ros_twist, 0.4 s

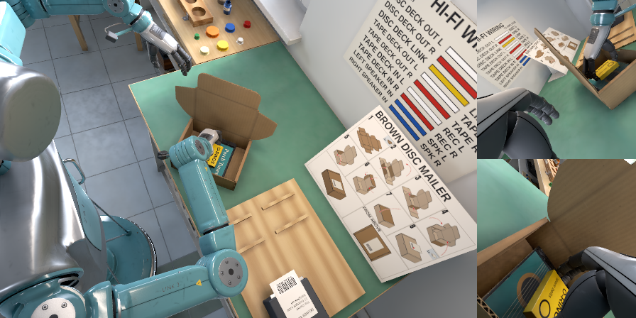R 513 45 830, 18 -12 -98, 72 70 4, 70, tips 14 5 124, 21 90 126, 5 90 125. L 502 318 933, 12 -12 -98, -70 69 -18, 80, tips 15 1 125, 21 -94 126, 4 -94 126. Base. Camera 287 -311 1660, 32 33 -89, 87 -46 14

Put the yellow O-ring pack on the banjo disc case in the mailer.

right_twist: {linear: {x: -0.001, y: -0.002, z: -0.017}, angular: {x: 0.00, y: 0.00, z: -0.02}}
right_gripper: {position: 0.056}
right_thumb: {thumb_x: 0.000, thumb_y: 0.000, thumb_z: 0.000}
right_index: {index_x: 0.000, index_y: 0.000, index_z: 0.000}
right_middle: {middle_x: 0.000, middle_y: 0.000, middle_z: 0.000}
left_twist: {linear: {x: 0.000, y: 0.000, z: 0.000}, angular: {x: 0.00, y: 0.00, z: 0.00}}
left_gripper: {position: 0.080}
left_thumb: {thumb_x: 0.000, thumb_y: 0.000, thumb_z: 0.000}
left_index: {index_x: 0.000, index_y: 0.000, index_z: 0.000}
left_middle: {middle_x: 0.000, middle_y: 0.000, middle_z: 0.000}
cmd_vel: {linear: {x: 0.000, y: 0.000}, angular: {z: 0.000}}
